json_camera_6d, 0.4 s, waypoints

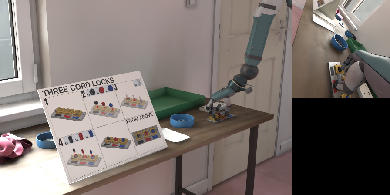R 314 80 1747, -6 95 30, -100 -7 3, 9, tips 18 30 106, 18 64 109, 6 43 74. Base. Camera 563, 0 -96 -27
{"arm": {"position": [0.314, 0.080, 1.747], "rotation": [-0.050, 0.297, -0.953, -0.997, -0.071, 0.030], "gripper": 0.009, "thumb": [0.018, 0.030, 0.106], "index": [0.018, 0.064, 0.109], "middle": [0.006, 0.043, 0.074]}, "base": [0.000, 0.000, 0.000]}

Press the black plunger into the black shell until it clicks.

{"arm": {"position": [0.313, 0.082, 1.748], "rotation": [-0.049, 0.299, -0.953, -0.998, -0.050, 0.036], "gripper": 0.013, "thumb": [0.018, 0.030, 0.106], "index": [0.016, 0.072, 0.113], "middle": [0.006, 0.043, 0.073]}, "base": [0.000, 0.000, 0.000]}
